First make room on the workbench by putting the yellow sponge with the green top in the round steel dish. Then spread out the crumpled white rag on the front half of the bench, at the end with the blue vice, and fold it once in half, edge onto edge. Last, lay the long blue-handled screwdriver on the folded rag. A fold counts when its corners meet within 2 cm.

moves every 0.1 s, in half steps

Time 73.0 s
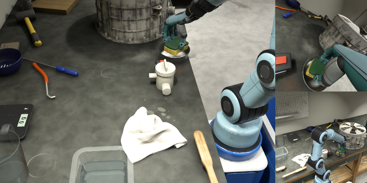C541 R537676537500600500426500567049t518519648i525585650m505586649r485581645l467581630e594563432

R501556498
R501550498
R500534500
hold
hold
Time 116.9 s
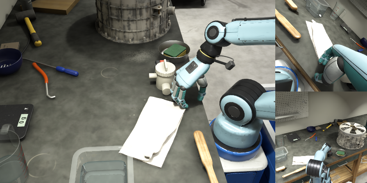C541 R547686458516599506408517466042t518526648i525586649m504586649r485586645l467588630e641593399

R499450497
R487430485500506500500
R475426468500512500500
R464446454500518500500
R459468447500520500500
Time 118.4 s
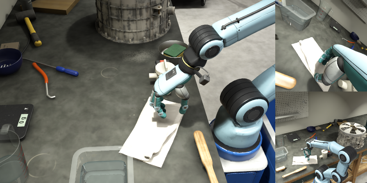C541 R524673430518598500402518503042t518526648i525586650m504586649r485586645l467588630e644582464

R419500392499542502500
R416500389499544502500
R419500392499544502500
R422502398499540502500
R436502416497534501500
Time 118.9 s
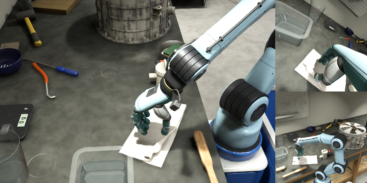C541 R509673409517598496406518530042t518526648i525586650m504586649r485586645l467588630e613572463

R451500436497526501500e420492455
R469500458
R482500478
R492500489499504502500
hold
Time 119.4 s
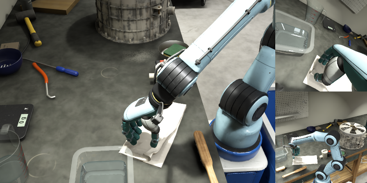C541 R502673400516598493410518541042t518526648i525586650m504586649r485586645l467588630e602571457

hold
R500500500500500500500
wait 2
R503516499500502500500
R506534496
R511552496
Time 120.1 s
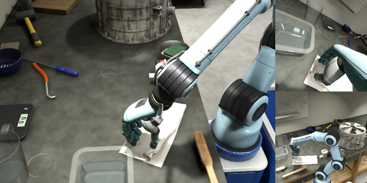C541 R502675400516599493411517542042t518526648i525586650m504586649r485586645l467588630e601571457

R513556495500502500500
R520550492
R529538485
R540524481
R548512479
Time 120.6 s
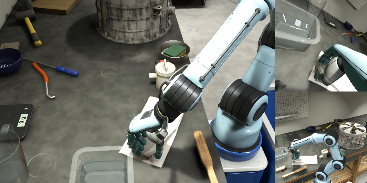C541 R506684398516599493411517543042t518526648i525586650m504586649r485586645l467588630e600573456

R551504476
R552502474
R551502476
R546502478
R537502482
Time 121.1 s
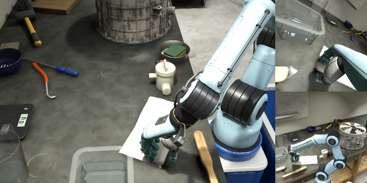C541 R516685393515599493411517543042t518526648i525586650m504586649r485586645l467588630e601573460

R530504488
R525506490
R520506490
R514506493
R509504495
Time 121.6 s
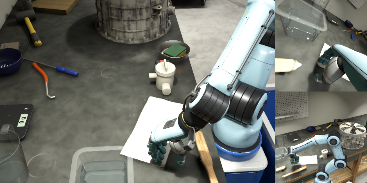C541 R521686391515599493411517543042t518526648i525586650m504586649r485586645l467588630e601574462

Ri500500499
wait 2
Rm501500501
R500496500
R500472500i500499500
R499444502
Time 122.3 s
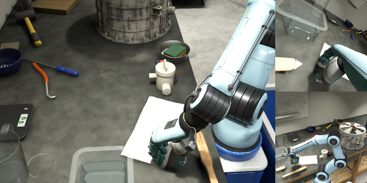C541 R521685391515599493411517543042t518526648i525586649m505586650r485586645l467588630e601574462

R499416511500498500500
R496402527501492503500
R489412561501480507500
R482430593503468512500
R478450620504460515500m499500499
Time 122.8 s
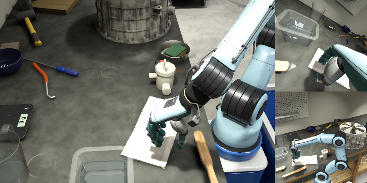C541 R520670398513599494408515535042t518526648i525585649m505586650r485586645l467588630e611574471

R476460633505456518500
R478468629505458518500
R481472619505462518500
R481476604504468515500
R485480586505472513500
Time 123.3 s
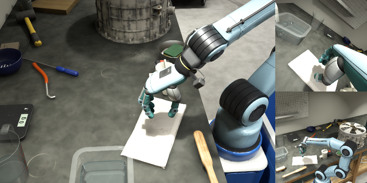C541 R515663422504600498401505509042t518526648i525585649m504586649r485586645l467589630e639581471

R488484567504478511500
R493490543
R495494524
hold
hold
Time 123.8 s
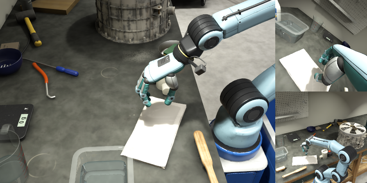C541 R513661430500600500400500499042t518526648i525585649m504586649r485586645l467588630e647582462

hold
hold
R481502517500494500500
R461504535500486500500
R436506556500478500500
R422504569500474500500e421466391
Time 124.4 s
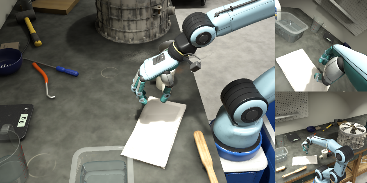C541 R509661434501600500400501494042t518526648i525585649m504586649r485586645l467588630e644580453

R409506579500470500500
R403504587501466503500
R396508592501464503500
R392508597501462503500
R389510598501462503500
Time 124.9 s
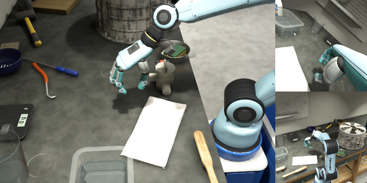C541 R491663451501600500404501472042t518526648i525585649m504586649r485586645l467588630e619573439

R388512599501460503500
R388514599501460503500
R388518599501460503500
R389520598499460502500
R389522598499462502500
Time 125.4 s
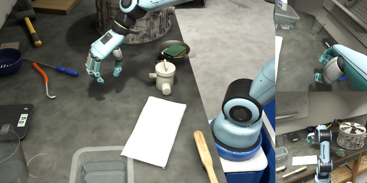C541 R469665470500600500415500448042t518526648i525585649m504586649r485586645l467588630e586571448

R389522598500462500500
R389522598502462501500
R390524596502462501500
R390524596502462501500
R390524596499462502500
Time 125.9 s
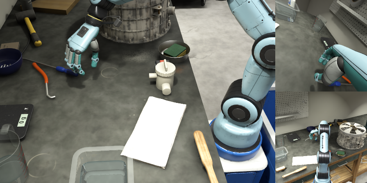C541 R448669488501600500431500427042t518526648i525585649m504586649r485586645l467588630e556576464

R390524596499462502500
R393524595500462500500
R397524590500464500500
R410520577500468500500
R430516562500476500500
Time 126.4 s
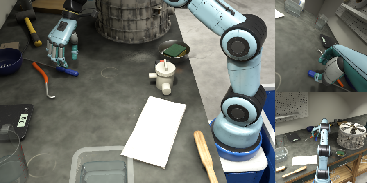C541 R427673506501600500451500413042t518526648i525585649m504586649r485586645l467588630e529590482

R452510544502482501500
R472506526
hold
hold
hold
